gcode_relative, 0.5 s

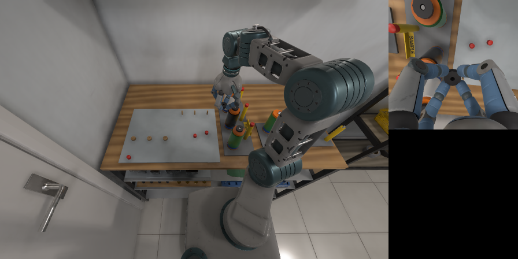R 501 52 194, 0 1 -100, 58 81 1, 25, tips 0 -24 156, 22 0 157, 0 20 157, -22 0 157. Base. Head 2 55. Camera 12 165 686, 57 2 -82, 3 -100 0

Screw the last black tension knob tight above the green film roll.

G91 G1 X-2.2 Y-117.3 Z8.6 A0.2 B-0.1 C35.4 S10.5
